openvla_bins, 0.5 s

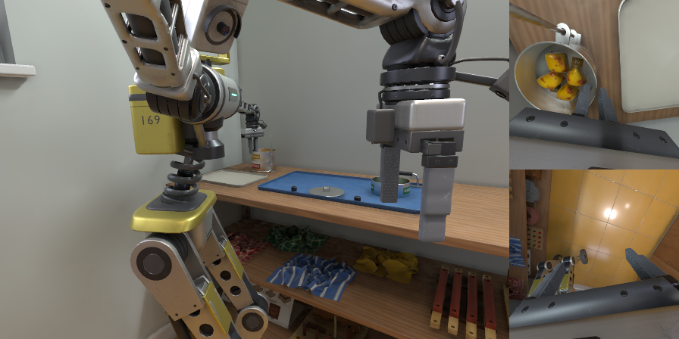R 175 44 344, 4 98 20, -10 21 -97, 110. L -7 -96 1554, 4 98 21, -86 14 -48, 16. Base. Camera 332, -4 -98 -20

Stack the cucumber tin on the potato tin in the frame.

128 128 128 128 128 128 255 166 110 72 130 155 134 37 128 128 128
